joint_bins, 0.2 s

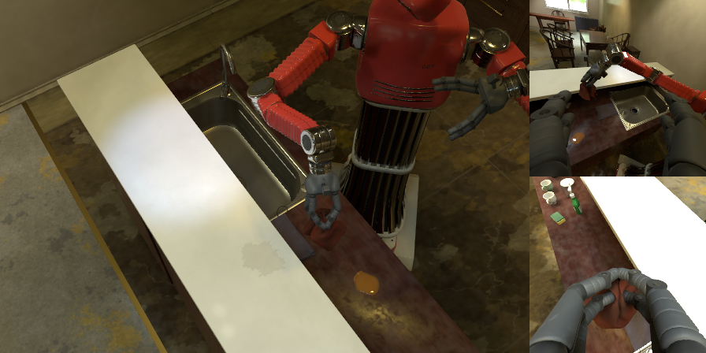R joints 84 35 -59 84 -116 81 -67, 697 -190 1234, 58 20 -79, 33 -94 0, 0, tips 19 -4 146, 18 5 147, -18 12 145, -18 -10 144. L joints 81 38 -26 111 -76 79 -79, 439 74 1467, 25 -88 -39, -93 -33 14, 126, tips 18 74 147, 18 -74 147, -18 -74 147, -18 74 147. Torso joints 537. Camera 1424 -172 2606, -52 -13 -85, -20 98 -3

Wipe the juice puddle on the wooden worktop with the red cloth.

128 125 127 134 129 132 132 0 128 128 128 128 128 128 128 128 128 128 128 128 128 128 128 128 128 128 128 255 128 128 128 128 128 128 128 128 128 128 128 128 128
